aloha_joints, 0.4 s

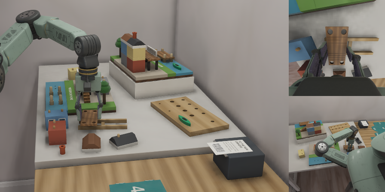R joints -70 105 80 133 72 86 34, 563 1 46, 0 0 -100, 99 -15 0, 55. Torso joints 583. Base. Camera 438 -1396 645, 21 91 -36, 98 -22 2
[-1.217, 1.841, 1.395, 2.329, 1.255, 1.509, 0.597, 0.46, 0.583, 0.000, 0.000, 0.000]

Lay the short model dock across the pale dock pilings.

[-1.457, 1.829, 1.248, 2.363, 1.165, 1.601, 0.725, 0.38, 0.583, 0.000, 0.000, 0.000]
